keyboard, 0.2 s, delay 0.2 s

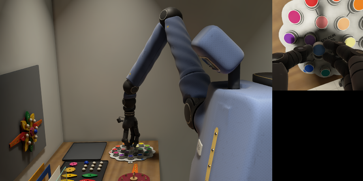R -57 643 1719, -1 100 1, 54 -1 84, 20, tips 0 -21 177, 15 21 178, -15 21 178. Base. Camera 707, -1 18 98, 100 4 0

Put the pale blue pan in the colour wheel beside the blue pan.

> d4 f2 s2 x15
